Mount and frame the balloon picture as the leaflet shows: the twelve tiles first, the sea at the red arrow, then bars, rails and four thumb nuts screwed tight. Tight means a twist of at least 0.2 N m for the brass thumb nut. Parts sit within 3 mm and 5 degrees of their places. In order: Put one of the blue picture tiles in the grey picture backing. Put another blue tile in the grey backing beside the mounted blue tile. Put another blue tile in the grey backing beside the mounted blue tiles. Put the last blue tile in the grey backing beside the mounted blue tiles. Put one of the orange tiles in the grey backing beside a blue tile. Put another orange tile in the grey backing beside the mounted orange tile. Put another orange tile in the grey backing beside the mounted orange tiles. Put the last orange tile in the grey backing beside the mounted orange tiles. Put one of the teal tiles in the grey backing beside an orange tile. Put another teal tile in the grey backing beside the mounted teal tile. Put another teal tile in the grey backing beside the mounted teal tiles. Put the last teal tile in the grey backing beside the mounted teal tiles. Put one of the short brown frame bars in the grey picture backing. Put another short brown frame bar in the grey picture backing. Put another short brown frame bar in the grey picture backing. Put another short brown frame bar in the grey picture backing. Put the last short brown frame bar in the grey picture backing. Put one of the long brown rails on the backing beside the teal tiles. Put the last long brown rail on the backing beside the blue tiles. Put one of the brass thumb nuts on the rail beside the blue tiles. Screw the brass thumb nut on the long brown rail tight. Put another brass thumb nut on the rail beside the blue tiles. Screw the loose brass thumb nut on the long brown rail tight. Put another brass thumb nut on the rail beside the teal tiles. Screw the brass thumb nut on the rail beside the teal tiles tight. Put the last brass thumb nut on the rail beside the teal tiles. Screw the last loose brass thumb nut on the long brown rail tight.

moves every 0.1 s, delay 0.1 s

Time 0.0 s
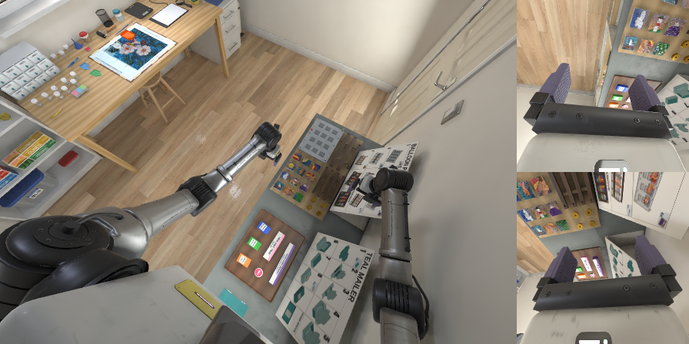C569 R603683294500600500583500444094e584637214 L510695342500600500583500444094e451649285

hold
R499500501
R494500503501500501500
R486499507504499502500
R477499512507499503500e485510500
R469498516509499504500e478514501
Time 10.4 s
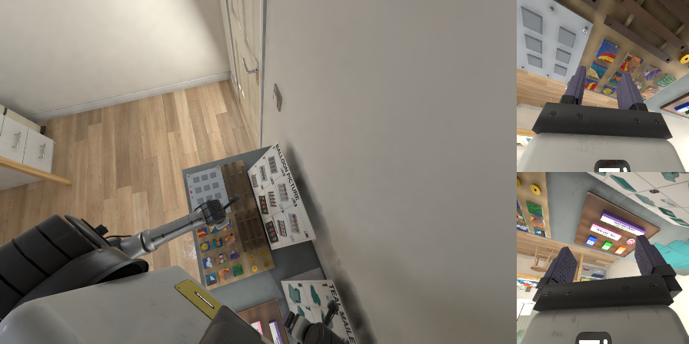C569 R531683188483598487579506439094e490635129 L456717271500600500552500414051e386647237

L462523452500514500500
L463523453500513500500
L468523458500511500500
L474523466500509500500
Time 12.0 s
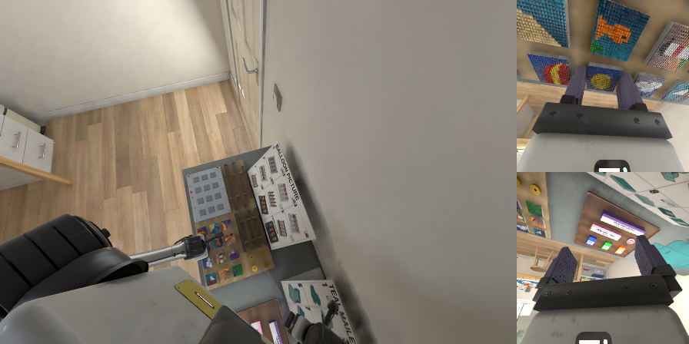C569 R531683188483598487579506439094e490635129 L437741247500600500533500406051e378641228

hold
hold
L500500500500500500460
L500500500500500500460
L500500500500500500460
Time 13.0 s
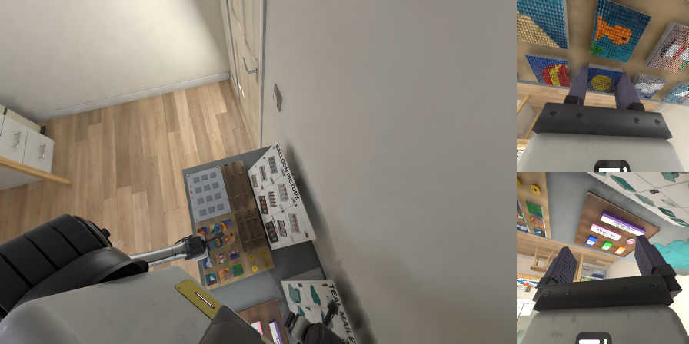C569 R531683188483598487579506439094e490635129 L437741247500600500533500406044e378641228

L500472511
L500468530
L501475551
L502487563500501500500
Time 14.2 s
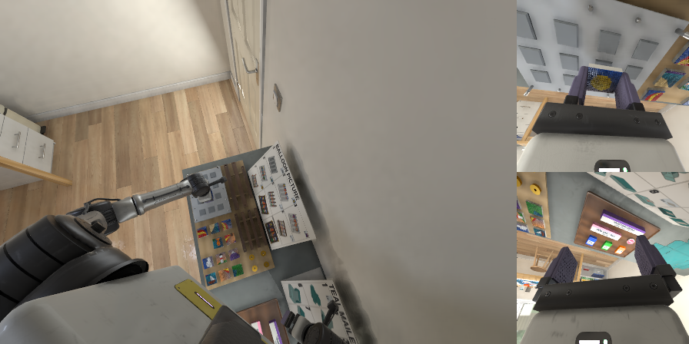C569 R531683188483598487579506439094e490635129 L438729313500600500530499405044e383641269

L501502563
L502506555501501500500
L501511539
L500516520
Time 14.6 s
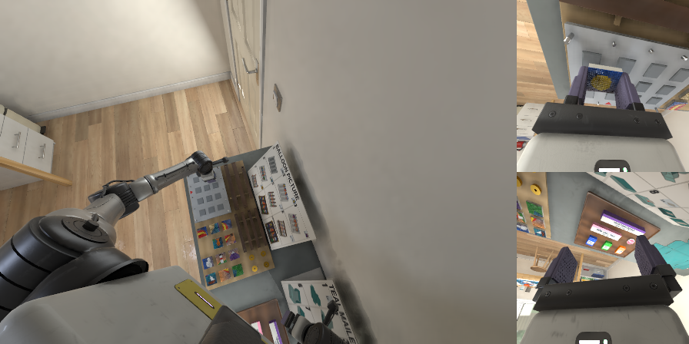C569 R531683188483598487579506439094e490635129 L439731336500600500529500404044e394642282

L500515506
hold
L500502499
hold
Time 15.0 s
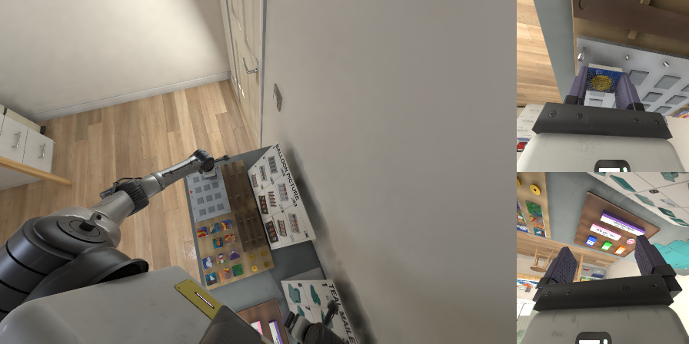C569 R531683188483598487579506439094e490635129 L439735337500600500529500404044e397644283

hold
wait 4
L500501500
L500502500
L500503500
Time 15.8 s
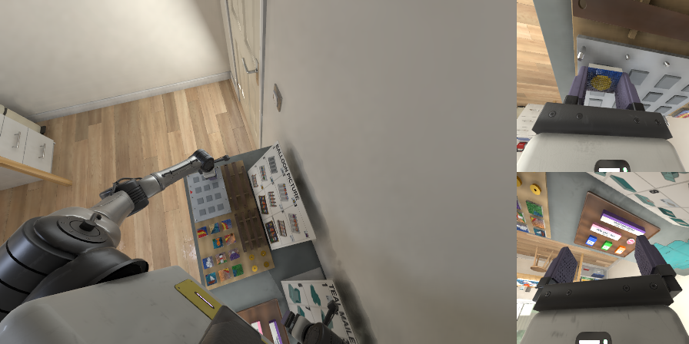C569 R531683188483598487579506439094e490635129 L439735337500600500529500404044e397644283

L500504500
L500505500
L500504500
L500504501
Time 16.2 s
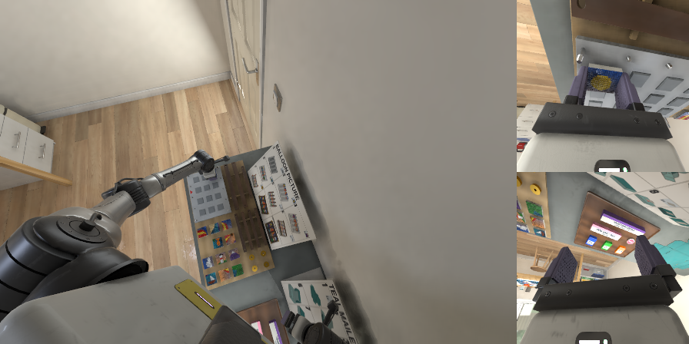C569 R531683188483598487579506439094e490635129 L439737337500600500529500404044e399644283

L500503501
L500503500
L500503500
L500504499
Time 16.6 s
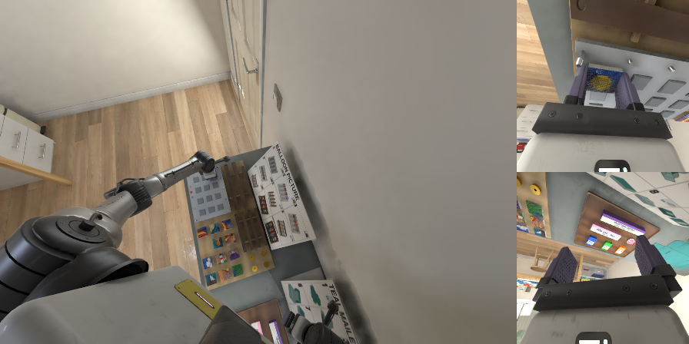C569 R531683188483598487579506439094e490635129 L439738337500600501529500404044e400645283

hold
hold
L500500500
hold
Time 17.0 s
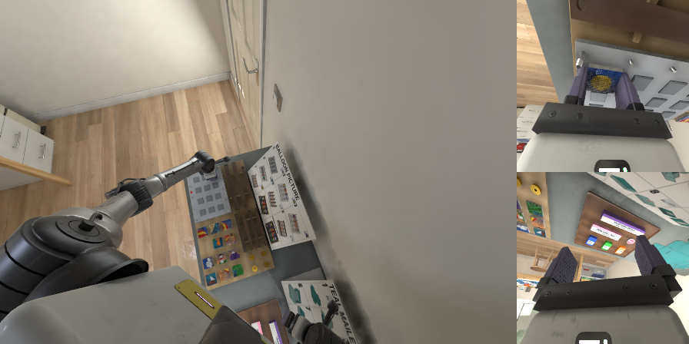C569 R531683188483598487579506439094e490635129 L439738337500600500529500404044e400645283

hold
hold
L500500500500500500515
L500500500500500500506
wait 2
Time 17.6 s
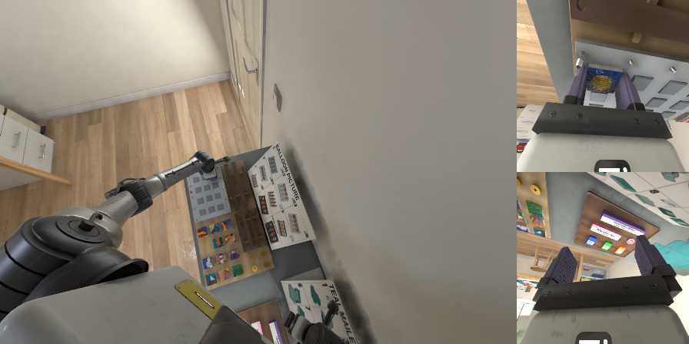C569 R531683188483598487579506439094e490635129 L439738337500600500529500404055e400645283

hold
L500491499
L500481497
L498476482
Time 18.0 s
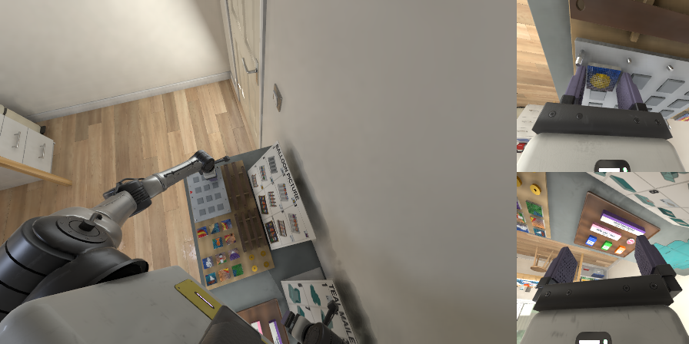C569 R531683188483598487579506439094e490635129 L439735337500600500529500404050e397644283

L496478461499499500500
L495486443
L494494437500499500500
L494500435500499500500
